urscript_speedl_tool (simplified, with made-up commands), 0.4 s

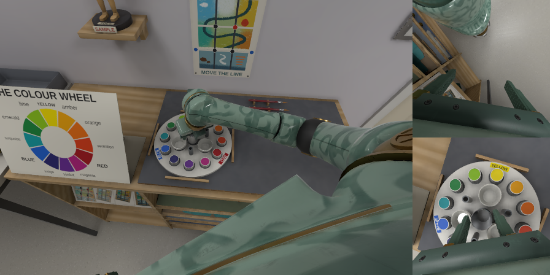R -50 538 393, -16 94 30, 90 1 44, 52. L -327 722 -56, -3 99 10, -77 4 -63, 110. Base. Head -30 55. Camera 1427, 0 82 57, 100 0 0

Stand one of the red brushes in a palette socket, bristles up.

right: speedl(in_tool([0.030, 0.018, -0.080, -0.35, 0.02, 0.88]), a=5)
right: rq_move(135)
left: speedl(in_tool([0.000, 0.000, 0.000, 0.00, 0.00, 0.00]), a=5)
left: rq_move(0)
set_base([0.000, 0.000, 0.000])
set_head([0.00, 0.00])
